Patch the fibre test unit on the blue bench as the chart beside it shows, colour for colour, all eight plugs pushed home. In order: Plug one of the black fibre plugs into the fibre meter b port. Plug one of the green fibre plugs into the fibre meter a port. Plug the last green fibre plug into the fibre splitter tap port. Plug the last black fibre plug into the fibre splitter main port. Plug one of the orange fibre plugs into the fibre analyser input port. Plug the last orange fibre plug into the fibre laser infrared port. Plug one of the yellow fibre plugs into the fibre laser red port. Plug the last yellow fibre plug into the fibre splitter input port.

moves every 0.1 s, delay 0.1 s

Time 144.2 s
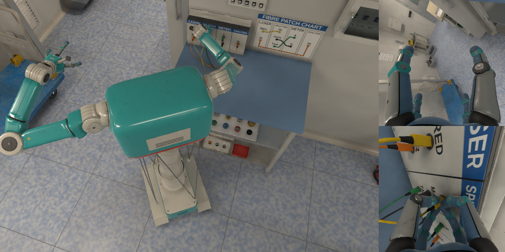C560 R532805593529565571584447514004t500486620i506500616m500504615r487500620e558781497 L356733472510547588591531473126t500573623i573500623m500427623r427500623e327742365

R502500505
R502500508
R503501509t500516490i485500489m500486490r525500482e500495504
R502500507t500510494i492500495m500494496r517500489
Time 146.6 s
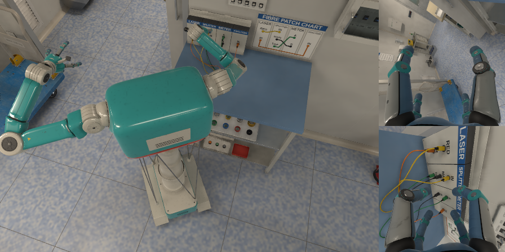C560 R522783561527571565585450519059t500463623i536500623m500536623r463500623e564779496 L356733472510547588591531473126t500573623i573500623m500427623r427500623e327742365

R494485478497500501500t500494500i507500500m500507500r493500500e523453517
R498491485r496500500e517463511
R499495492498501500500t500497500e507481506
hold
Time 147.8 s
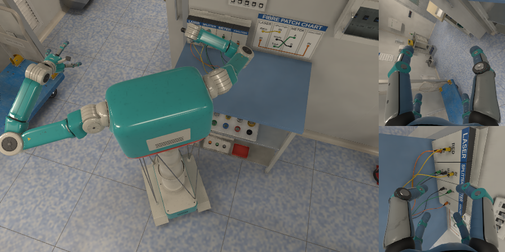C560 R520778553527574562585452521073t500457623i543500623m500543623r457500623e571764501 L356733472510547588591531473126t500573623i573500623m500427623r427500623e327742365

hold
hold
hold
hold
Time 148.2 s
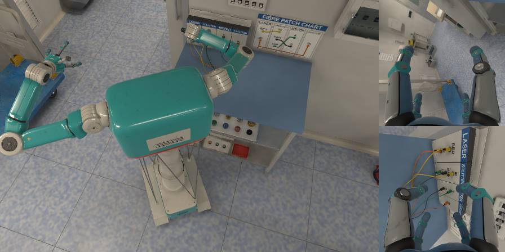C560 R520778553527574562585452521073t500457623i543500623m500543623r457500623e571764501 L356733472510547588591531473126t500573623i573500623m500427623r427500623e327742365

done
